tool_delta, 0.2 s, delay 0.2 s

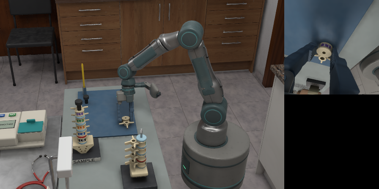R -57 1165 1641, 5 95 -30, 98 0 17, 41. Base. Camera 2044, 0 53 85, 100 0 0

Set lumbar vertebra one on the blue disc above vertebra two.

R454499460505500513490 B500500500
